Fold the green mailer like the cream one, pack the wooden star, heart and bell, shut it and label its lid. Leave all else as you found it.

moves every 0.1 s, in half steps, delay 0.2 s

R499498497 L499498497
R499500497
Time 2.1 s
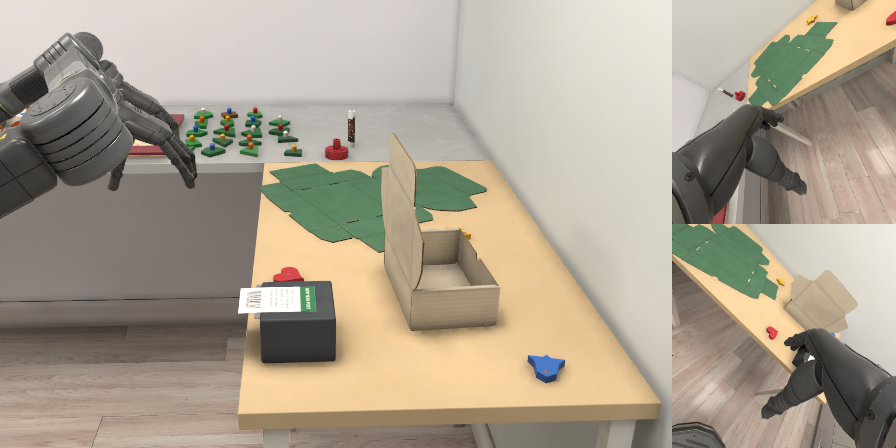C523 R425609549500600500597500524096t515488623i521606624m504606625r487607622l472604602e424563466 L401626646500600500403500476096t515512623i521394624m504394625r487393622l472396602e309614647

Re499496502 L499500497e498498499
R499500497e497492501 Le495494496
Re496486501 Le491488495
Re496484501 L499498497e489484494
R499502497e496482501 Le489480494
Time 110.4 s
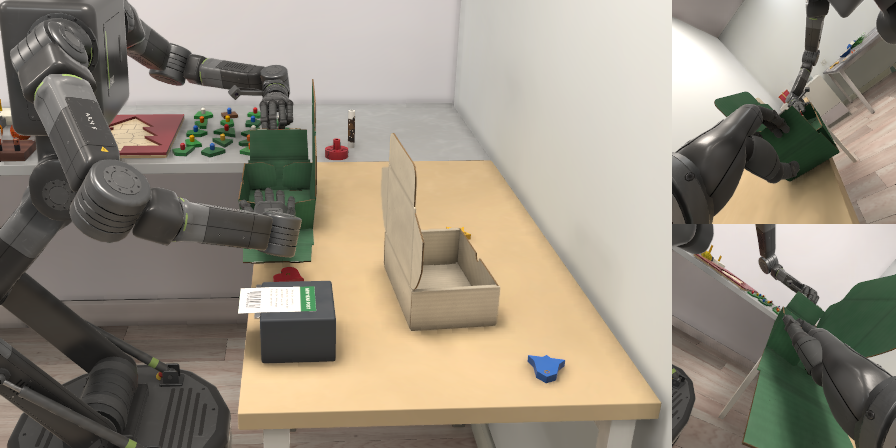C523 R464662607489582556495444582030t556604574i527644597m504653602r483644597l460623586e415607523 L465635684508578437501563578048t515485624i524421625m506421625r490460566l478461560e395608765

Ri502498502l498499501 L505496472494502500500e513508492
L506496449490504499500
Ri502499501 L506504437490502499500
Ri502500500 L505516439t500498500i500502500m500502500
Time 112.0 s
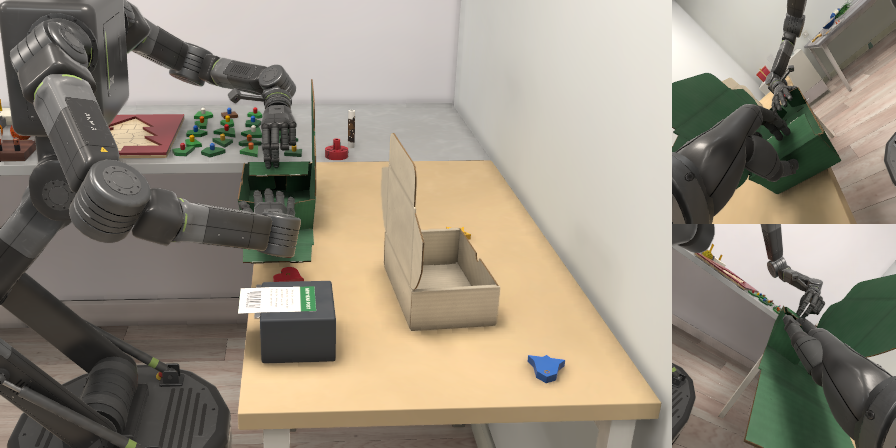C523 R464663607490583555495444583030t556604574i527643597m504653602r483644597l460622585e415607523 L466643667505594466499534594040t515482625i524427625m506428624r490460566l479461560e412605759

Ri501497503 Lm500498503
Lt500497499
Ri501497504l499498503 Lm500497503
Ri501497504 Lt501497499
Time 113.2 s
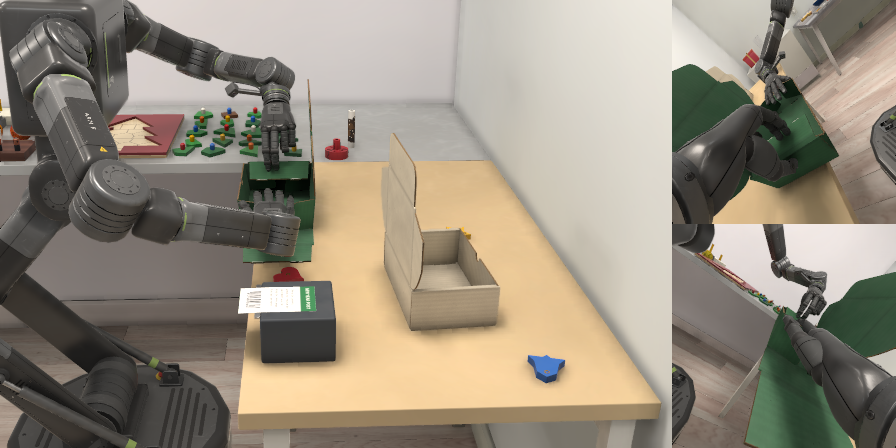C523 R464662607490583555495444583029t556604574i527642598m504653602r483644597l460623585e415607523 L466643667506597478498522598038t515480625i524428625m506428624r490460566l479461559e416603758

Rt499501500i500499502l499498502 L499536504t501492499r500500497l501500497
Ri500497503l499498502 Lt500493499i500500501m500499501r500500497
R501508503t499500500i500496504 Lt500495499i500499501m500498501l500499498
Rt501499500l500499501 Lt500496499i500498501r499499498
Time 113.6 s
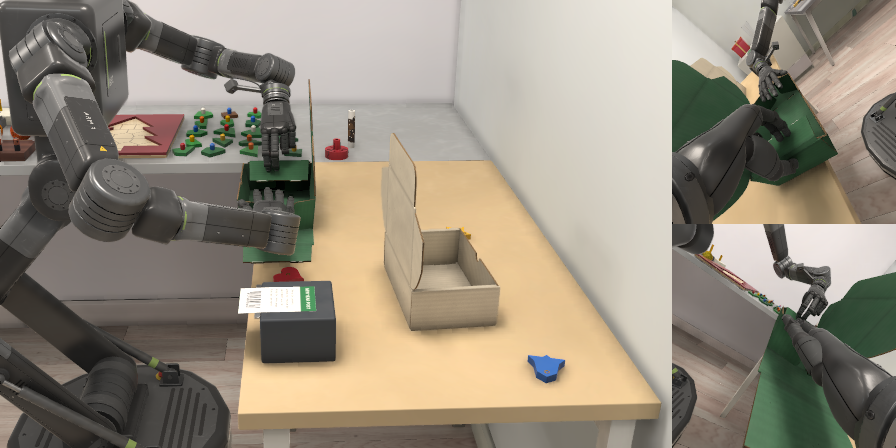C523 R464662607489583555495444583030t558603574i527644596m504653602r483644597l459622586e415607523 L466643666505599486497514599036t515481625i524430624m507431623r491460563l479461556e418602757

Rt499500500i501499500 Lr499499500l500499500
Ri501500499 Ll500500501
R502508501l500500501 L498530506501500503500m500498502r500500501
R502510501i500499502l500500501 L499522510489502503500t500496499m500497502r500500502l500501502
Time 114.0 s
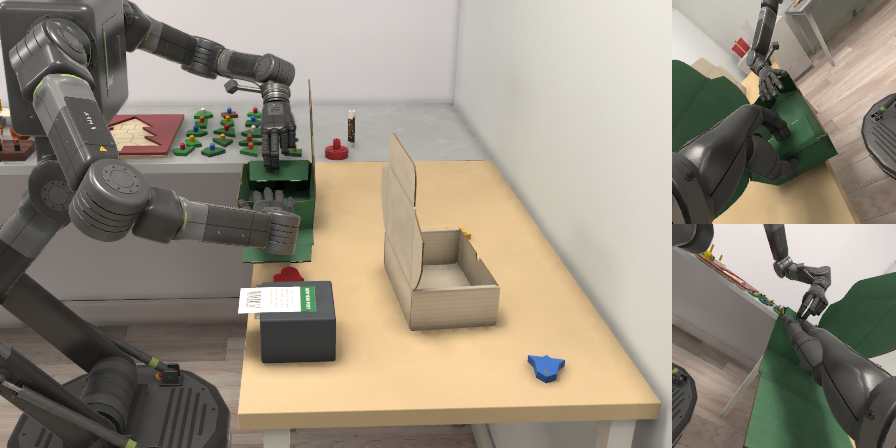C523 R464662607489583555495445583029t557603574i527641599m504653602r483644597l460622586e415607523 L466643666505599485497515599036t515481625i524430624m507430623r490459561l479460555e418602757

R502512501l500499501 L500514515480502502500t500498500i500498501r500501503l501501503
R502514501i499499502l499499501e505498504 L498510518481502500500i500498501r500501503l501501503
R500516500i500501500l499498502e507500504 L498506518479502500500t500501500i500498500m500497502r500500502l500500502
Rl498498501e507500504 L499498516471500499500t500501500r500500502
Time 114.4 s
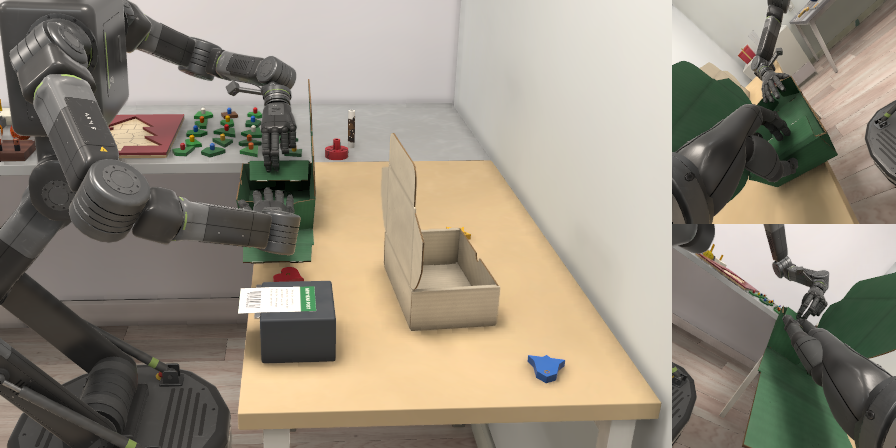C523 R464662607490583555494444583029t557603574i527642598m504653602r483644597l461624584e415607523 L466643667504597477498523597037t515480624i524428625m506428624r490459563l478461557e415604758

R499516502i501500500l497498502 L501494511463500498500t500502500i500498500m500497501r500500501l500500501
Ri501500500l496499501 L503492505459500497500
Rl496499500 L503494499465502499500
Ri500499502l496499500
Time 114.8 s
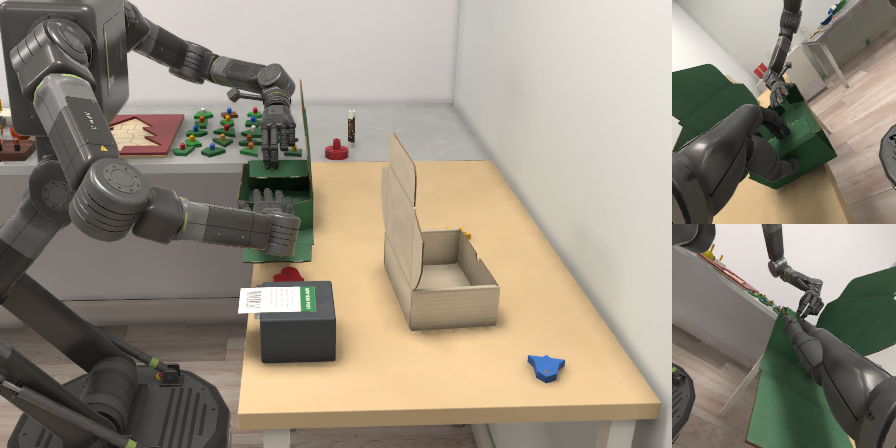C523 R464662606490583555494444583031t556604574i527645595m504653602r483644597l462623586e415606523 L466643669504592460499540592041t515481624i524425625m506425626r490460566l478461559e408607760

Rl496498500 L503498499
Ri500497504 Lm500500499
Ri501497504l495499499 Lt500498500
Ri501496504l495499499 Lm500501499
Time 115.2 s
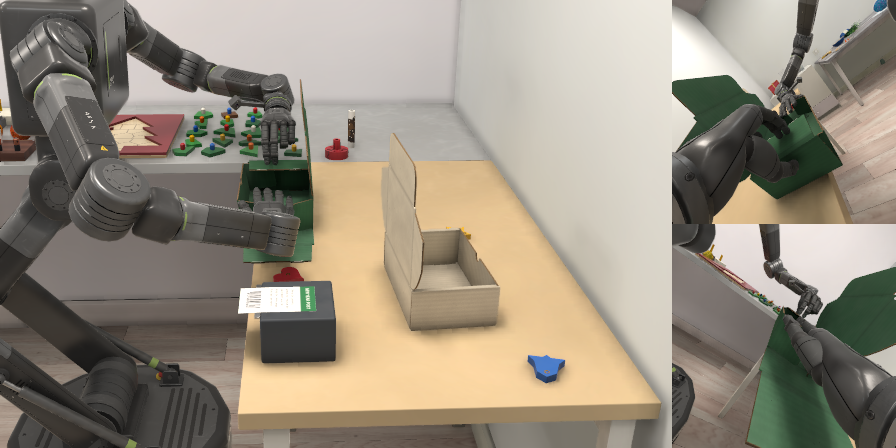C523 R464662607490583556494444582031t556604574i526647593m504653602r483644597l461623586e415606523 L466642668504584446500554584044t515483624i524425625m506423626r490460566l478461559e405611759

Rl496499498 Lm500501500
Ri502497502l496500497 L504502501
Ri501496503l497501496 Lt500497499
Ri501496504l498500498 Lm500501500
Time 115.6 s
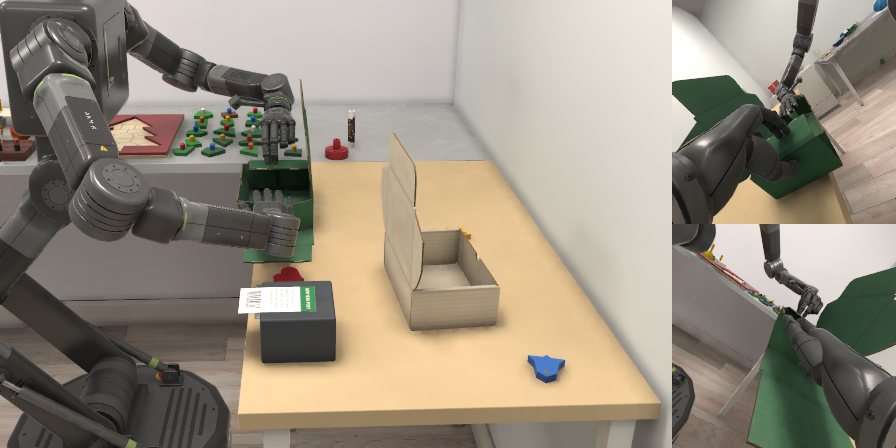C523 R464663606490583555494444583030t556604574i526644596m504653602r483644597l460623585e415607523 L466642668504584446500554584044t515483625i524425625m506424625r490460566l478461559e405611759

Ri501496505l499499501 Lm500502500
Ri501497504l500498502
Rl500499502 Lt500497500
Rl501499502
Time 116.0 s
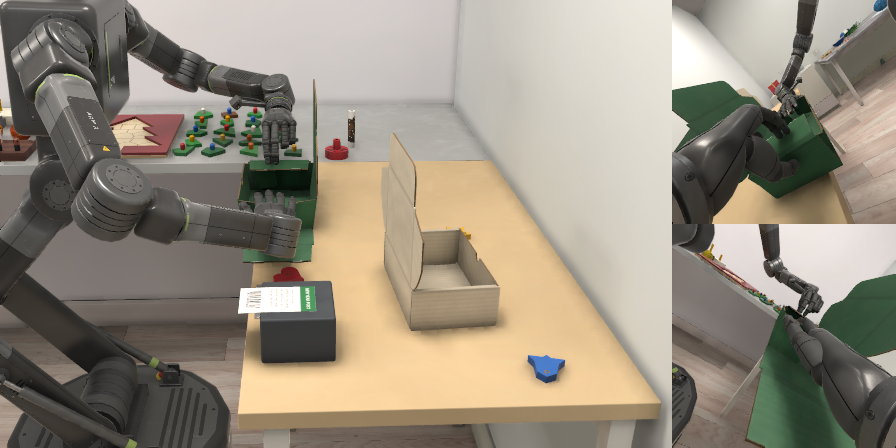C523 R464663607489583555495444583029t556604574i527643597m504653602r483644597l458624581e415607523 L466642668504584446500554584043t515482624i524425625m506424625r490460566l478461559e405611759

Ri501497504l500499503 L503500499503500499500t500498500
R497510503i500497504l500498503 L501502496511500499500t500494500i500503500m500504499r500500499l501500499
R495512503i500496504l500498503 L502504494519500500500t500493499r500500497l501500498
Rt499500500i500497503l500498503 L502504494523498501500t500493499i500504499m500504499l501500497
